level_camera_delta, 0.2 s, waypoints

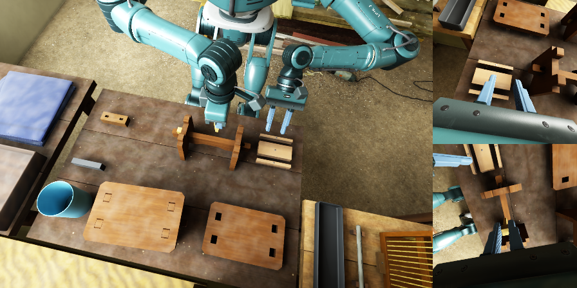R 25 502 286, 4 100 -1, -20 0 -98, 15. L 200 587 311, -12 77 -63, -98 1 20, 35. Base. Camera 1397, 3 92 40, 100 -3 0

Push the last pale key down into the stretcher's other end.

R547502490499500500485
